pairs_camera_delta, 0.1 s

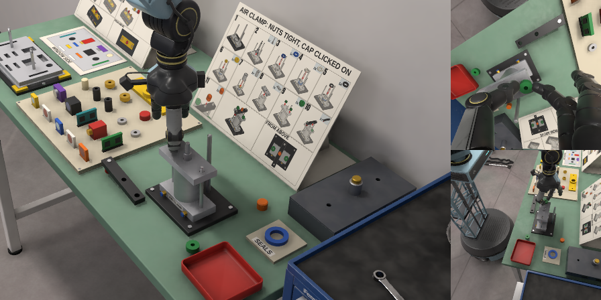R -110 -29 1422, -3 80 60, -12 -60 79, 21, tips 0 -23 174, 30 96 176, 0 21 177, -30 97 176. Base. Camera 981, 4 -80 -60

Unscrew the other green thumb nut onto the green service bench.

position x=+0 y=+0 z=+0 rotation rx=+0.0 ry=-0.1 rz=-0.1 grip=-1 thumb thumb_x=+0 thumb_y=-1 thumb_z=+0 index index_x=+0 index_y=+0 index_z=+0 middle middle_x=+0 middle_y=+0 middle_z=-1 ring ring_x=+0 ring_y=+0 ring_z=+0 | base forward=+0 left=+0 turn_left=+0.0
